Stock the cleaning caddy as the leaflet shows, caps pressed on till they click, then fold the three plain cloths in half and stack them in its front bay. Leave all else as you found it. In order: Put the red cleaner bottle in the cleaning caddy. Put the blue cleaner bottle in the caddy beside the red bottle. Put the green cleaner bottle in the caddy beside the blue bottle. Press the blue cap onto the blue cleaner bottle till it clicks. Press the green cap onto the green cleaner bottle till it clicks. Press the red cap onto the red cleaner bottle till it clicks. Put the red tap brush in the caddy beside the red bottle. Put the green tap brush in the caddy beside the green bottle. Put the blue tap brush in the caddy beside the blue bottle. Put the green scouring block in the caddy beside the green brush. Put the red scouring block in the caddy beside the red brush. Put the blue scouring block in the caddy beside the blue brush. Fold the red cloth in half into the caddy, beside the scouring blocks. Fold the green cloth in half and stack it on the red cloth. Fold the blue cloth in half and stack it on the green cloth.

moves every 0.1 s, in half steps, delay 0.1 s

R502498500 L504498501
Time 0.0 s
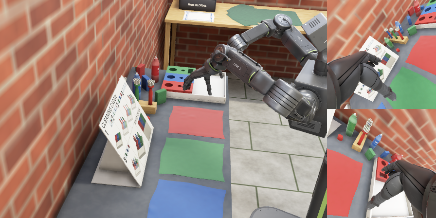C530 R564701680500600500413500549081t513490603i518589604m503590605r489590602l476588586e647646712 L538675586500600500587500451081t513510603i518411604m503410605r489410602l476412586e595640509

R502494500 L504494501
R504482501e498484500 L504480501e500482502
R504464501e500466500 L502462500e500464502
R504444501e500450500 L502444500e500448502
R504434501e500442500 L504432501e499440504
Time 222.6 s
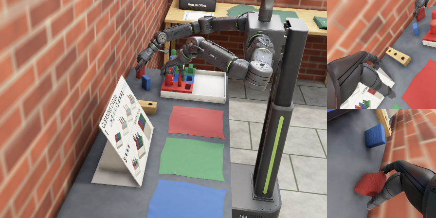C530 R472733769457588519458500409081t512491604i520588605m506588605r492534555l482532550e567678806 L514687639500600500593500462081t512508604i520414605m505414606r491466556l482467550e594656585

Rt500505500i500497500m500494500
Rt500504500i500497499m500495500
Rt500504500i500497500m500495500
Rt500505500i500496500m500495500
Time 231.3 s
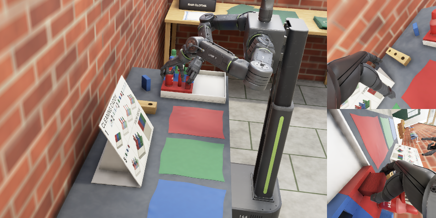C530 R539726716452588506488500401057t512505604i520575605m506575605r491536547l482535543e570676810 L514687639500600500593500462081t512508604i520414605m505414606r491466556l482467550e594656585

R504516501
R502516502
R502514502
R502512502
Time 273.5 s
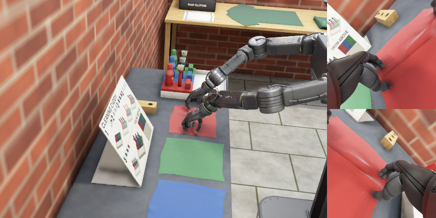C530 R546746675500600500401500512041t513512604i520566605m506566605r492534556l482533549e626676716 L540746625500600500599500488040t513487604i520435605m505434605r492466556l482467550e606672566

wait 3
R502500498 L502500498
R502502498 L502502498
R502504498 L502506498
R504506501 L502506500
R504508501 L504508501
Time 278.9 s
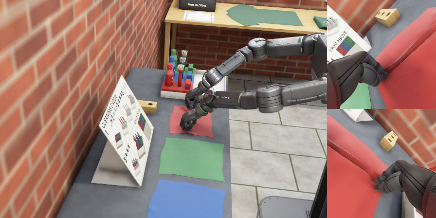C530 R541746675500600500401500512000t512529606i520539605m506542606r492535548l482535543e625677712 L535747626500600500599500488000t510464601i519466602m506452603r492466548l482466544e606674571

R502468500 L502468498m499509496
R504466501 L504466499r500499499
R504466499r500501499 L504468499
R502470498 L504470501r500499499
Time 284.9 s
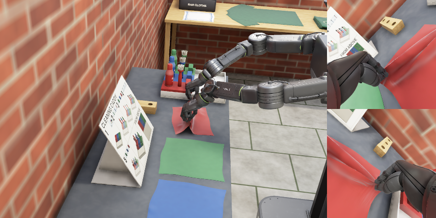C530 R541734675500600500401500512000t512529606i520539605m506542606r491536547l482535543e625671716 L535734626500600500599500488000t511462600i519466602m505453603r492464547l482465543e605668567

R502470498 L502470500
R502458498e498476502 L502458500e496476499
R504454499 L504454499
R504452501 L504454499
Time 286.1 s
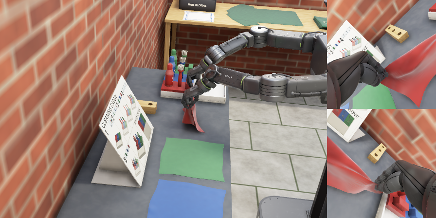C530 R541716675500600500401500512000t512529606i520539605m506542606r491536547l482535543e625663719 L535716626500600500599500488000t511462600i519466602m505453604r492464547l482465543e605659564

R504454499e498474498 L504456499e499474504
R502466498 L504466499
hold
hold
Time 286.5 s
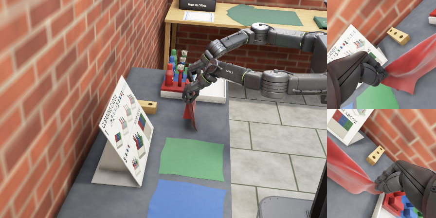C530 R541709675500600499401500512000t512529606i520539605m506542606r491536547l482535543e625659719 L535710626500600500599500488000t511462600i519466602m505453604r492464547l482465543e605655563

hold
hold
R504498501 L502498500
hold
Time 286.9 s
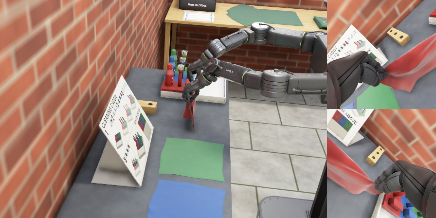C530 R541709675500600500401500512000t512529606i520539605m506542606r491536547l482535543e625658719 L535709626500600500599500488000t511462600i519466602m505453604r492464547l482465543e605654563

hold
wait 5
R504496499 L504496499
R513488499 L513488497
R523478497 L523478497
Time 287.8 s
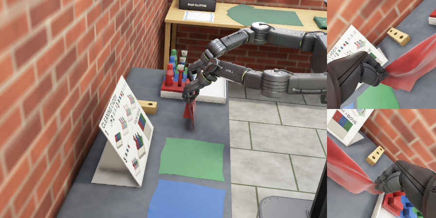C530 R541709675500600500401500512000t512529606i520539605m506542606r491536547l482535543e625658719 L535709626500600500599500488000t511462600i519466602m505453604r492464547l482465543e605654563

R531468496 L532468494
R534466495 L536466495
R528472496 L527474498
L517484497
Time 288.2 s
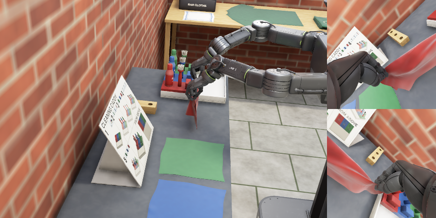C530 R545704675500600500401500512000t512529606i520539605m506542606r491536547l482535543e626656722 L539705625500600500599500488000t511462600i519466602m505453604r492464547l482465543e606652560

hold
hold
hold
hold
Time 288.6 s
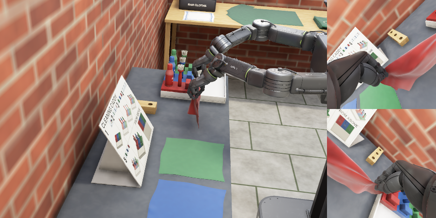C530 R546703674500600500401500512000t512529606i520539605m506542606r491536547l482535543e627655723 L540704625500600500599500488000t511462600i519466602m505453604r492464547l482465543e606651559

hold
hold
L502500500
hold
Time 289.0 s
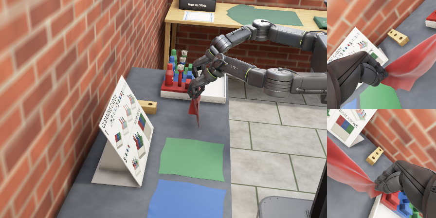C530 R546703674500600500401500512000t512529606i520539605m506542606r491536547l482535543e627655723 L540703625500600500599500488000t511462600i519466602m505453604r492464547l482465543e606651559

hold
B500498500
B500492500
B500482500
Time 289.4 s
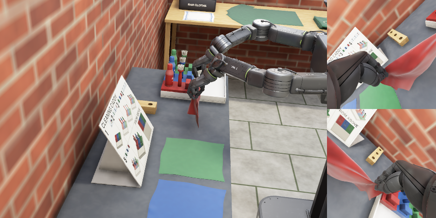C530 R546703675500600500401500512000t512529606i520539605m506542606r491536547l482535543e627655723 L540704625500600500599500488000t511462600i519466602m505453604r492464547l482465543e606651559

B500472500
R504500511 B500463500
B500454500
B500446500
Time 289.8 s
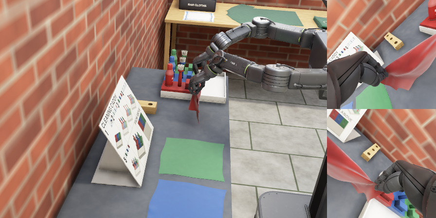C530 R548703687500600500401500512000t512529606i520539605m506542606r491536547l482535543e629655734 L542704638500600500599500488000t511462600i519466602m505453604r492464547l482465543e608651570

B500441500
B501437500
B501433501
B500432501
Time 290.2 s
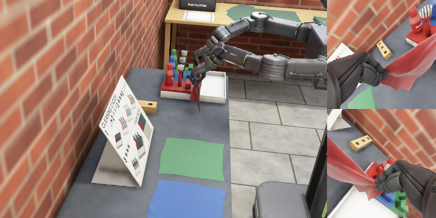C530 R551703712500600500401500512000t512529606i520539605m506542606r491536547l482535543e631655757 L545704663500600500599500488000t511462600i519466602m505453604r492464547l482465543e611651594

B500432500
B500434500
B500437500
B500443500
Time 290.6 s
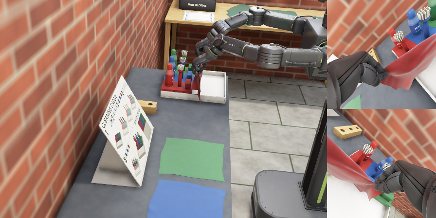C530 R554703741500600499401500512000t512529606i520539605m506542606r491536547l482535543e634655786 L548704691500600500599500488000t511462600i519466602m505453604r492464547l482465543e614651622

B500449500
B500457500
B500465500
R503498495502500500500 B500474500
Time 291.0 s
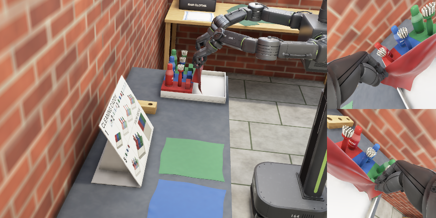C530 R557703761500600499401500512000t512529606i520539605m506542606r491536547l482535543e637655807 L551704712500600499599500488000t511462600i519466602m505453604r492464547l482465543e617651643

B500484500
hold
hold
hold
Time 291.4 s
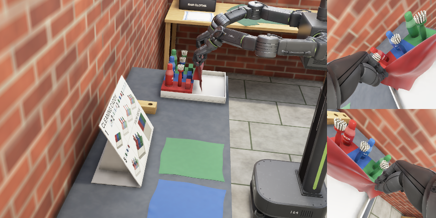C530 R558703767500600500401500512000t512529606i520539605m506542606r491536547l482535543e638655815 L551704717500600499599500488000t511462600i519466602m505453604r492464547l482465543e618651651

hold
hold
hold
hold
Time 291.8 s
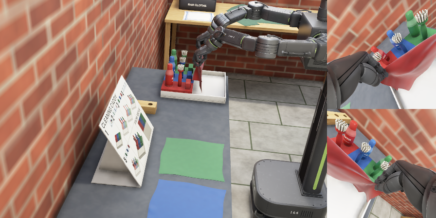C530 R558703766500600500401500512000t512529606i520539605m506542606r491536547l482535543e638655814 L551704717500600500599500488000t511462600i519466602m505453604r492464547l482465543e618651651

hold
hold
hold
hold
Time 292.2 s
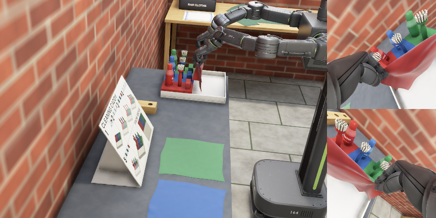C530 R558703766500600500401500512000t512529606i520539605m506542606r491536547l482535543e638655814 L551704717500600500599500488000t511462600i519466602m505453604r492464547l482465543e618651651

hold
hold
hold
hold
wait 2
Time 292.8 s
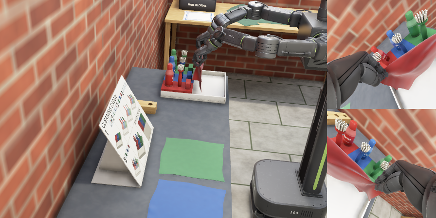C530 R558703766500600500401500512000t512529606i520539605m506542606r491536547l482535543e638655814 L551704717500600500599500488000t511462600i519466602m505453604r492464547l482465543e618651651

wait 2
R517496497 L513496499
R534492495 L523492497
R557488492 L536488495
R574484489 L546484493
R584482487e524472532 L554482495
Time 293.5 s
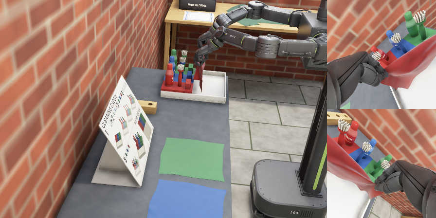C530 R561703765500600500401500512000t512529606i520539605m506542606r491536547l482535543e639655817 L554703716500600500599500488000t511462600i519466602m505453604r492464547l482465543e618650649

R588482488e526454530 L557482494
R588482488e526438524 L557482494
R591484487e526434520 L557482494
R591484487e527434516 L557482494
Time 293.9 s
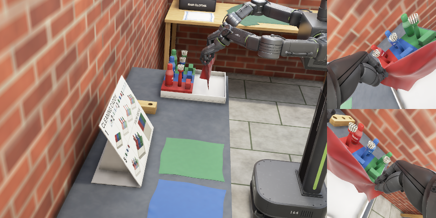C530 R574700764499600500401499512000t512529606i520539605m506542606r491536547l482535543e644649822 L562700716499600500599501488000t511462600i519466602m505453604r492464547l482465543e620649644

R591484487e526436512 L556482496e512474482
R584484489e525440507 L554484495e511466486
R578484490e523444505 L550484496e511464488
R563488493e518460502 L540486496e508474491
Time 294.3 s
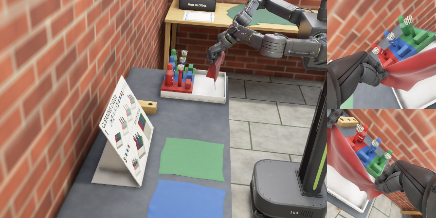C530 R588698762499600500401499512000t512529606i520539605m506542606r491536547l482535543e648639825 L570698715499600500599501488000t511462600i519466602m505453604r492464547l482465543e622645641

R548490494 L529490496e507478495
R529494496 L519494498e504484499
R517496497
hold
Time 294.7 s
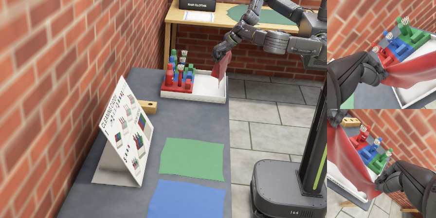C530 R596696761499600500401499512000t512529606i520539605m506542606r491536547l482535543e651634825 L575696714500600500599500488000t511462600i519466602m505453604r492464547l482465543e623641640

hold
hold
L502498498
hold
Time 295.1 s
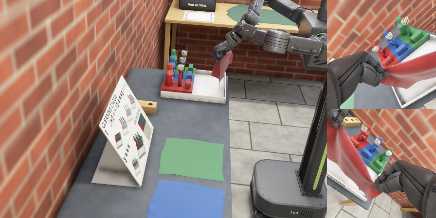C530 R597696761500600500401500512000t512529606i520539605m506542606r491536547l482535543e651634826 L576696714500600500599500488000t511462600i519466602m505453604r492464547l482465543e623640640

hold
hold
B500504500
B500512500
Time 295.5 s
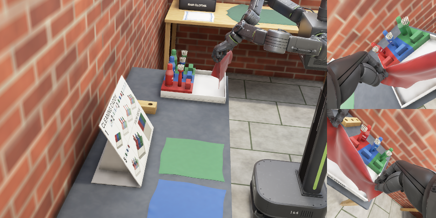C530 R597696761500600500401500512000t512529606i520539605m506542606r491536547l482535543e651634826 L576696714500600500599500488000t511462600i519466602m505453604r492464547l482465543e623640640

B500522500
B500532500
B500540500
B499548500
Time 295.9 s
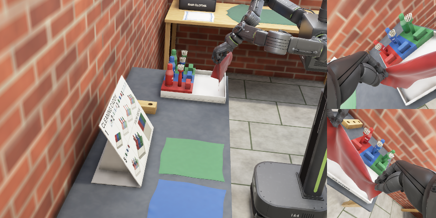C530 R596696753500600500401500512000t512529606i520539605m506542606r491536547l482535543e650634817 L575696707500600499599500488000t511462600i519466602m505453604r492464547l482465543e623640631

B499555500
B500560500
B500564500
B499567500
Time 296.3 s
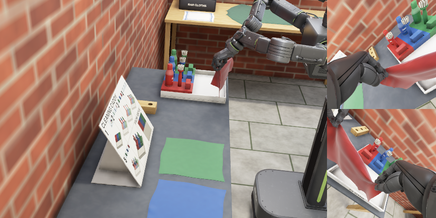C530 R593696731500600500401500512000t512529606i520539605m506542606r491536547l482535543e647634795 L573696684500600500599500488000t511462600i519466602m505453604r492464547l482465543e620640609

B499569500
B500569500
B500567500
B499564500
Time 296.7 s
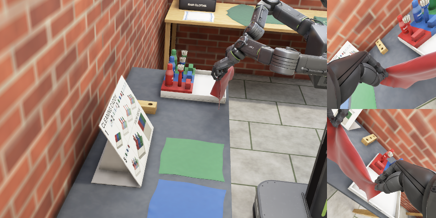C530 R590696702500600500401500512000t512529606i520539605m506542606r491536547l482535543e644634767 L569696656500600500599500488000t511462600i519466602m505453604r492464547l482465543e617640581

R502500502 B499560500
B500555500
B500548500
B500540500
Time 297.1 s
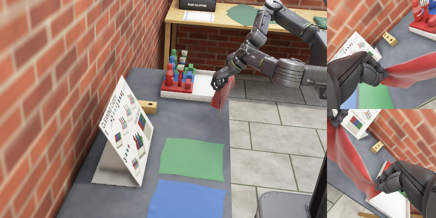C530 R587696676500600500401500512000t512529606i520539605m506542606r491536547l482535543e641634742 L566696630500600500599500488000t511462600i519466602m505453604r492464547l482465543e614640556

B500532500
B500522500
B500512500
hold
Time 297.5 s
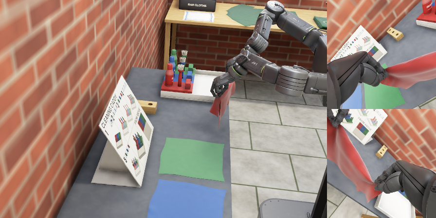C530 R585696662500600500401500512000t512529606i520539605m506542606r491536547l482535543e640634728 L564696616500600500599500488000t511462600i519466602m505453604r492464547l482465543e612640542

hold
hold
hold
hold
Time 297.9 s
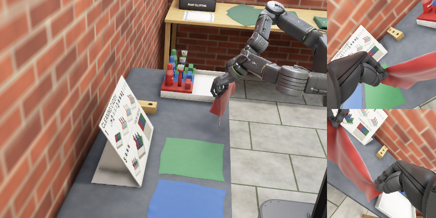C530 R585696662500600500401500512000t512529606i520539605m506542606r491536547l482535543e639634727 L564696616500600500599500488000t511462600i519466602m505453604r492464547l482465543e612640541

hold
hold
hold
hold
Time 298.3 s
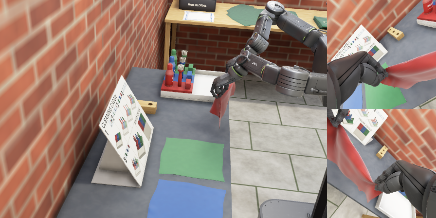C530 R585696662500600500401500512000t512529606i520539605m506542606r491536547l482535543e639634727 L564696616500600500599500488000t511462600i519466602m505453604r492464547l482465543e612640541

hold
hold
hold
hold
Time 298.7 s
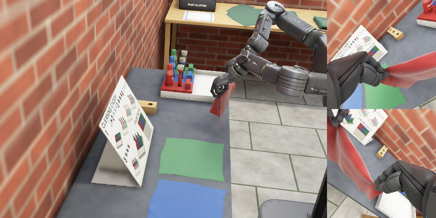C530 R585696662500600500401500512000t512529606i520539605m506542606r491536547l482535543e639634727 L564696616500600500599500488000t511462600i519466602m505453604r492464547l482465543e612640541

hold
hold
hold
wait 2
R502510500 L502510500
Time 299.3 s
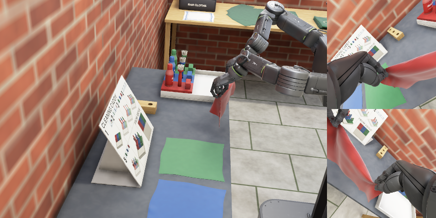C530 R585696662500600500401500512000t512529606i520539605m506542606r491536547l482535543e639634727 L564696616500600500599500488000t511462600i519466602m505453604r492464547l482465543e612640541

R502522500 L502522500
R502540500 L502540500
R500554500 L500554500
R496562501 L496562501
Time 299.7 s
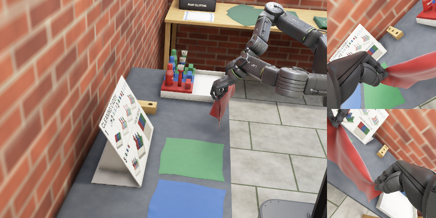C530 R585700662500600500401500512000t512529606i520539605m506542606r491536547l482535543e639635727 L564700616500600500599500488000t511462600i519466602m505453604r492464547l482465543e612642541

R491564504 L491564502
R480560508e485530495 L480560508
R471554512 L471554512
R462548516 L462548516
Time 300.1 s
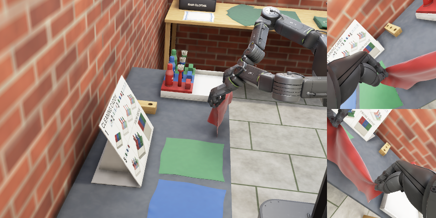C530 R583710663500600500401500512000t512529606i520539605m506542606r491536547l482535543e636641726 L562710616500600500599500488000t511462600i519466602m505453604r492464547l482465543e610647543

R457544518 L457544518e483524539
R455542519 L453542519
R455542519 L453542519
R455542521 L453542519
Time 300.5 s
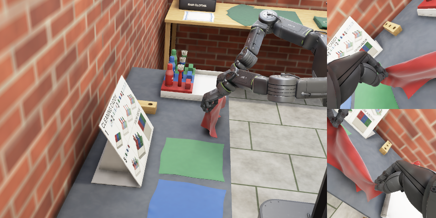C530 R576717665500600500401500512000t512529606i520539605m506542606r491536547l482535543e634645725 L555717619501600500599499488000t511462600i519466602m505453604r492464547l482465543e607651548

R455542521 L453542519502500502500
R453540519 L453542519
R453540519e483522482 L453540519
R453540519 L453540519
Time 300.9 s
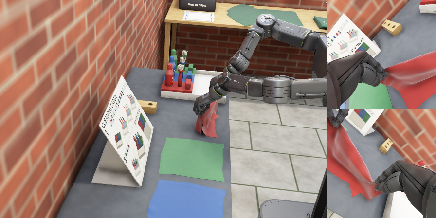C530 R568724669500600500401500512000t512529606i520539605m506542606r491536547l482535543e632650724 L547724622500600500599500488000t511462600i519466602m505453604r492464547l482465543e605656554

R455542519 L453542519
R455542519 L453542519
R455542521 L453542519
R453540519 L453540519
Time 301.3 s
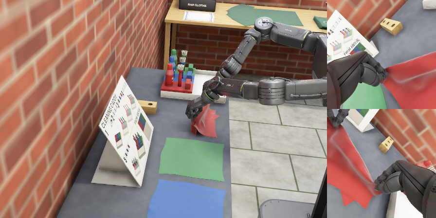C530 R561731672501600500401501512000t512529606i520539605m506542606r491536547l482535543e630653721 L539731625500600500599500488000t511462600i519466602m505453604r492464547l482465543e604662562

R453540519 L453540519
R453540519 L453542519
R455540519 L453540519
R457538518 L455538519
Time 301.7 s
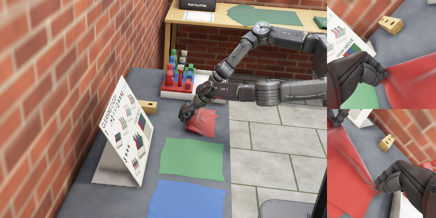C530 R553737675500600500401500512000t512529606i520539605m506542606r491536547l482535543e627658717 L531738628500600500599500488000t511462600i519466602m505453604r492464547l482465543e604668571

R462534516e482530468 L460534516
R468528514e486520470 L468528514
R478520510 L480520508
R487512505 L489510504
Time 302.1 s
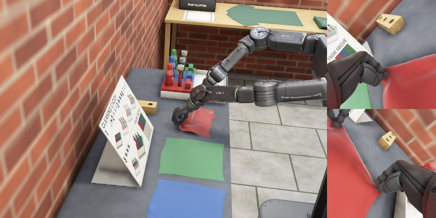C530 R546743677500600500401500512000t512529606i520539605m506542606r491536547l482535543e625663713 L525743631500600500599500487000t511462600i519466602m505453604r492464547l482465543e606675584

L498504500
hold
R502500498
hold
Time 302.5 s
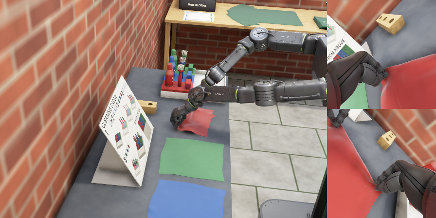C530 R545744678500600500401500512000t512529606i520539605m506542606r491536547l482535543e624664712 L523744632500600500599500488000t511462600i519466602m505453604r492464547l482465543e608677589

hold
hold
hold
L507496495
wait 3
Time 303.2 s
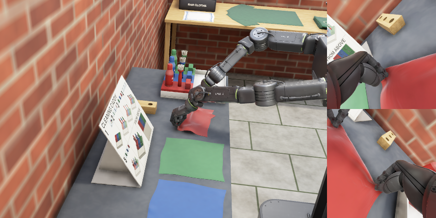C530 R545744678500600500401500512000t512529606i520539605m506542606r491536547l482535543e624664712 L524744632500600500599500488000t511462600i519466602m505453604r492464547l482465543e607677588

L507498497
hold
hold
Lt504485493i496507496
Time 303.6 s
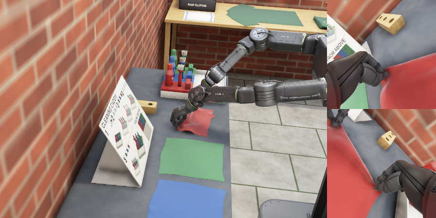C530 R545744678500600500401500512000t512529606i520539605m506542606r491536547l482535543e624664712 L524745631500600500599500488000t511462600i519466602m505453604r492464547l482465543e607677588

Rt503523490i498496498m499494495r500500501l500500501 Lt503494498i499500500m500502498r500500501l500500501
Rt501500498i501513502m500512499r500498505l500499503 Lt502513504i503483504m500489501r500502505l501501505
Rt500483499i500527501m500524500r500499505l501497505 Lt502527504i502471503m500480501l500501504
Rt500478499i500525500m499522500r500498507l501498506 Lt502529503i501472502m500480501r500501507l500501506
Ri499517499m499518500 Lt501519501i501479499m500487501
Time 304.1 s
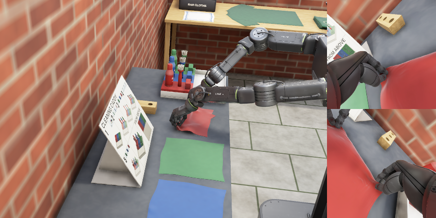C530 R545744678500600500401500512009t513529604i521549606m506552605r492535550l482534545e624664712 L524745631500600500599500488010t512471603i521454607m505444604r492466551l482466546e607677588

Rt500491500i499509499 Li499488499l501501502
Ri499504500m500503500l500500501 Lt500502500i499494499r500500501l500500501
Rr500500501
hold
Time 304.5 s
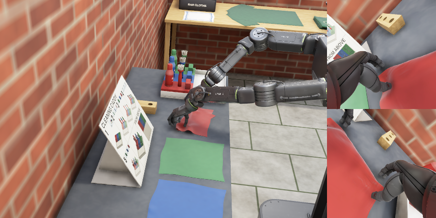C530 R545744678500600500401500512047t512509605i520568605m505569605r492534555l482533550e624664712 L524745631500600500599500488046t513490604i520432606m505431605r492466555l482467550e607677588

hold
hold
R502486498 L505482497
R504474499 L507466497
R509460498500502500500 L518450492500502500500e484456452
